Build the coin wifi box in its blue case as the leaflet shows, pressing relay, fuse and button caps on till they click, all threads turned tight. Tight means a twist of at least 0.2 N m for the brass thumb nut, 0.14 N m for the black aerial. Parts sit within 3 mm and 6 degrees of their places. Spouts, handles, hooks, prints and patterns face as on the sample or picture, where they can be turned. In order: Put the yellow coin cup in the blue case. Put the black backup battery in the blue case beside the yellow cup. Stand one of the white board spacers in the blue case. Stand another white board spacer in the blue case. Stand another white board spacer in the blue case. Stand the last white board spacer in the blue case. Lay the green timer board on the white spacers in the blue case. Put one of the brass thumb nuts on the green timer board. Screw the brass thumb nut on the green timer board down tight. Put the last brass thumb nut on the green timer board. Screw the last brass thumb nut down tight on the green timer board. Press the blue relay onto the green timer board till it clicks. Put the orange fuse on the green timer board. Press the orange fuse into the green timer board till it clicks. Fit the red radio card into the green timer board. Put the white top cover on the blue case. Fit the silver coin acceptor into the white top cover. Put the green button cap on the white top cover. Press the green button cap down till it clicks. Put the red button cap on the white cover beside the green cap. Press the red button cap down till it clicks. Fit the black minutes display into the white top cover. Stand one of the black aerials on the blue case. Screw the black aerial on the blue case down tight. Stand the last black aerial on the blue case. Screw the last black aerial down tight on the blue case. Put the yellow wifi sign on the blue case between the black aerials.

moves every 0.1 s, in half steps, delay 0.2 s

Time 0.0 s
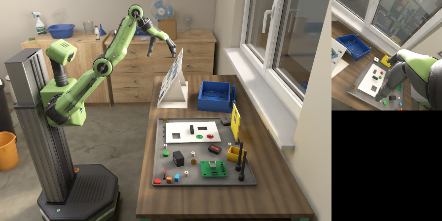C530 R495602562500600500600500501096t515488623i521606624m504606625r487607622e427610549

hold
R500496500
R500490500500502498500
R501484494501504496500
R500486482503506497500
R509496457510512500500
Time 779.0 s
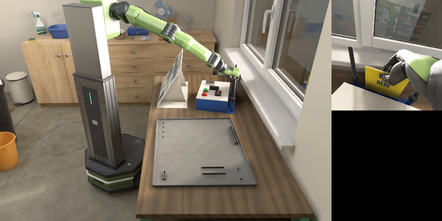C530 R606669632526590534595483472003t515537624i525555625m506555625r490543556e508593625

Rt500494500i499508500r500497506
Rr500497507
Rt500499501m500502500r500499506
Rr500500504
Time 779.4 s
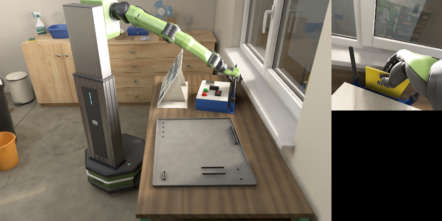C530 R606669632526590534595483473018t515530624i525564625m506563625r490540560e508593625

hold
Rr500500501
Rr500500501
hold
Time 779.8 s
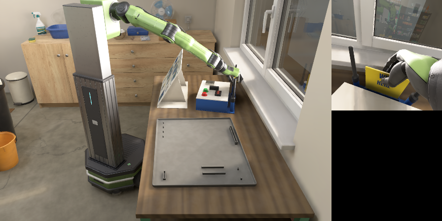C530 R606669632527590534595483472020t515529625i524565625m506564625r490540565e508593625

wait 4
R500496498
R500486498e500488500
R498470500e500472500
R498456502e500456500
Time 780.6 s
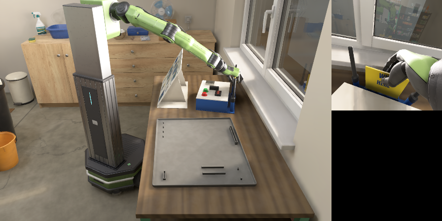C530 R606669631526590534595483472020t515529625i524565625m506564625r490540566e508593625

R496446502e502446500
R498440500e506442503
R498444500e504446502
R498450500e502452500
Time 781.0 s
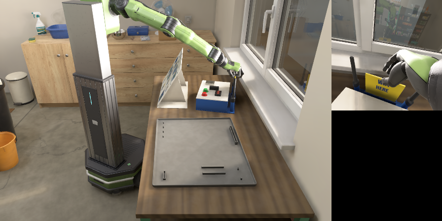C530 R606659632526590534595483473020t515529625i524565625m506564625r490540566e508584625

R496452502e500454500
R496452502e500456500
R496452502e500454500
R496454500e500456500
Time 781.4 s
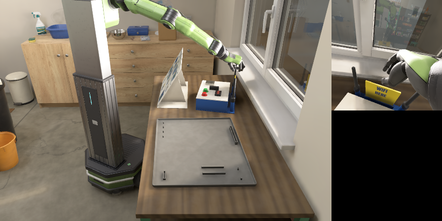C530 R606649632526590534595484473020t515529625i524565625m506564625r490540566e508573626

R496460500e496462498
R496472500e496474498
hold
hold
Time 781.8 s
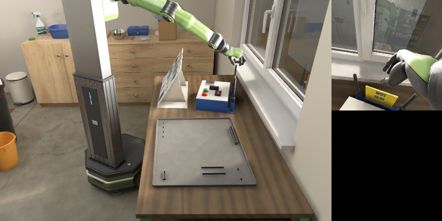C530 R606640632526590534595483472020t515529625i524565625m506564625r490540566e508564626

hold
hold
hold
R505496492494500497500t500495500i499504500m500505500
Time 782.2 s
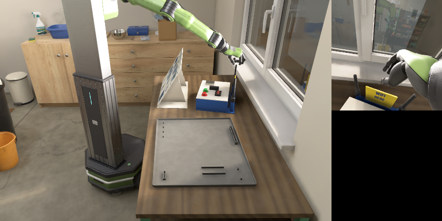C530 R606640632526590534595483472020t515529625i524565625m506564625r490540566e508563625

R510494483487502493500t500487500i499513500m500513500
R512494473481506490500t500486500i500514500m500514500
R515494467477508490500i500510500
R513492461473510490500
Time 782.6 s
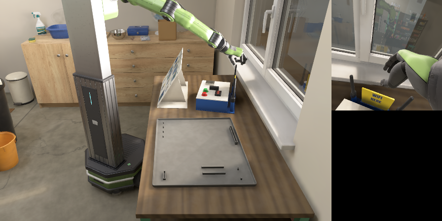C530 R607639629530591528594478473036t515522625i523573625m506573625r490540566e508563625

R514490457469510487500
R510490455467512487500
R506494454467514489500
R502494454469514491500
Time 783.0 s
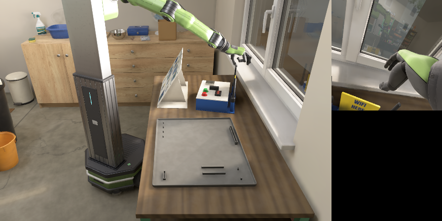C530 R611637620538592507589465472049t515515625i524579625m506579625r490540566e508563626

R498496454468516495500
R492498453468518497500
R488500455468520499500
R484502458470520501500
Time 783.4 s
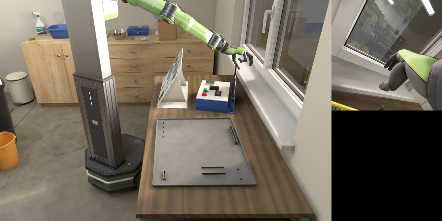C530 R611636609542589481584454472049t515515625i524579625m506579625r490540566e507566626

R477504460471522506500
R471508463473524508500
R465510469473524510500
R460516474475524512500
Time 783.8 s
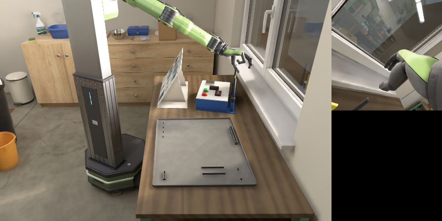C530 R607637599536583457581449470049t515515625i524579625m506579625r490540566e506571627

R456520478477524514500
R453522484479524516500
R449524492480524518500
R446526499484524523500
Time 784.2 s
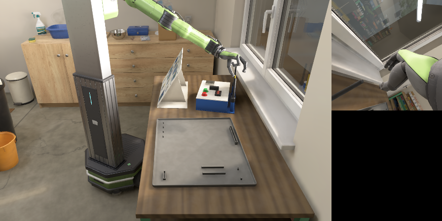C530 R597640592519576438580451464049t515515625i524579625m506579625r490540566e505576629

R443528507488524525500
R443528513488524525500
R440530521490522527500
R441530529491522529500
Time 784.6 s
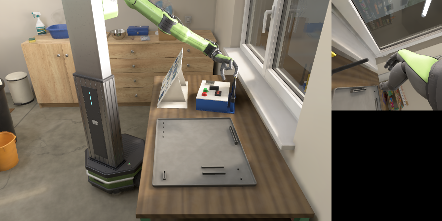C530 R585646592495570429580460456049t515515625i524579625m506579625r490540566e504582633

R439528535495520530500
R438528541497520530500
R440526547497518532500
R441526553499518532500
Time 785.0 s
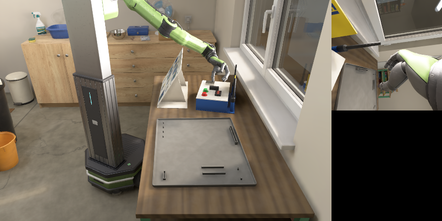C530 R572652599471562428580474445049t515515625i524579625m506579625r490540566e503588638

R445522557501516532500
R446520562501516534500
R448516564503514532500
R455512560504512528500
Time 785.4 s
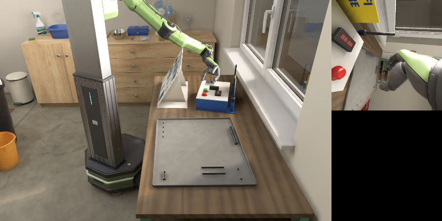C530 R559657610449553432576492436049t515515625i524579625m506579625r490540566e502593644

R461504551506508525500
R468504541504506520500
R477502532503506514500
R488502519501504508500
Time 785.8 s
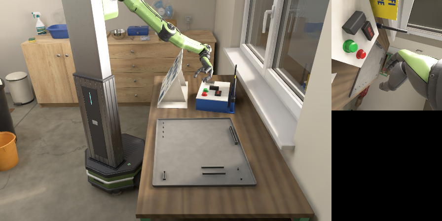C530 R549658622434543438571509431049t515515625i524579625m506579625r490540566e502597651

hold
hold
hold
R500500500
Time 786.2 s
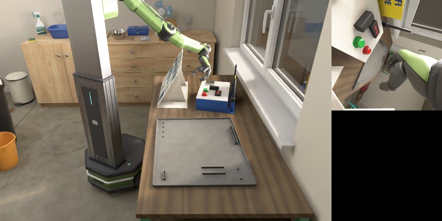C530 R547659625431540440569514429049t515515625i524579625m506579625r490540566e502598654

hold
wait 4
R511486493498500498500t500495500i500505500m500505500
R521472484497500494500
R532458477495502492500
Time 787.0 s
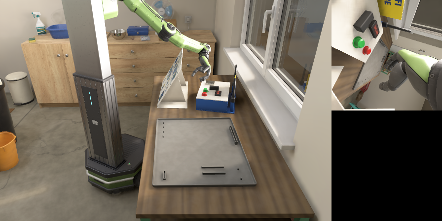C530 R547659625431540440569514429049t515515625i524579625m506579625r490540566e502598654

R534452475493502491500
R532452475493502491500
R524462480495500492500
R513476489
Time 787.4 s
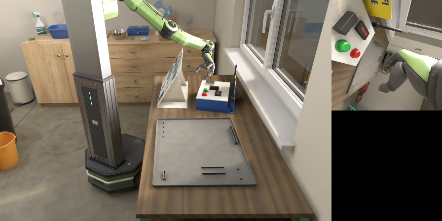C530 R553651621433542439569508428058t515510625i524584625m506584625r490540566e505594652

hold
hold
hold
hold
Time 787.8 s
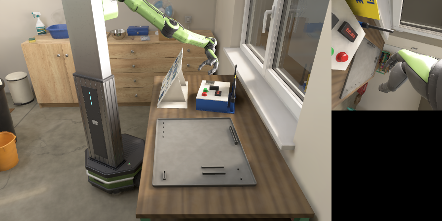C530 R556646618434543438569503428059t515510625i524584625m506584625r490540566e506591650

hold
hold
hold
hold
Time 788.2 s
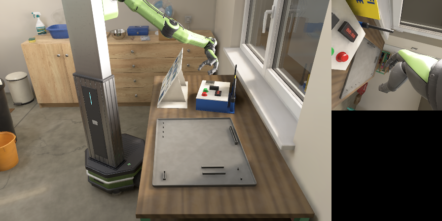C530 R556646618434543438569503428059t515510625i524584625m506584625r490540566e506592650

hold
hold
hold
hold
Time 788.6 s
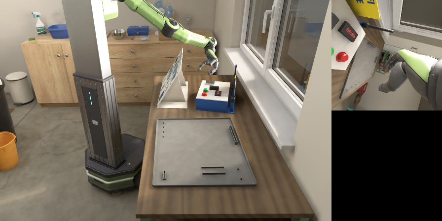C530 R556646618434543438569503428059t515510625i524584625m506584625r490540566e506592650

done
